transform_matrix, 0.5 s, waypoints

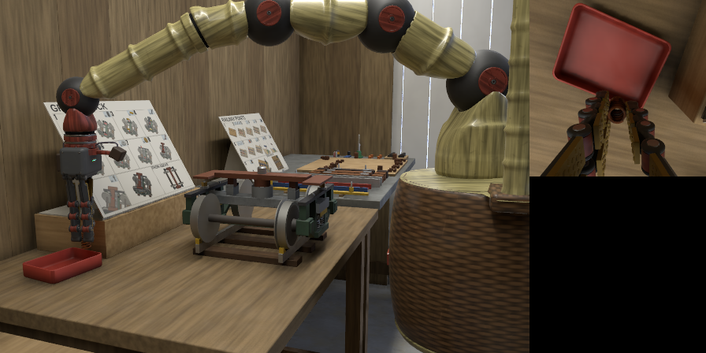R 794 292 88, 1 1 -100, 29 -96 0, 17. Base. Camera 62 1103 364, 37 -92 -16, -93 -37 -1
matrix: 0.956 0.292 0.014 0.794 0.292 -0.957 0.005 0.292 0.015 -0.001 -1.000 0.088; gripper: 0.017
base: 0.000 0.000 0.000

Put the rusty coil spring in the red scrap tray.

matrix: 0.932 0.360 0.030 0.834 0.360 -0.933 0.012 0.309 0.033 -0.001 -0.999 0.091; gripper: 0.010
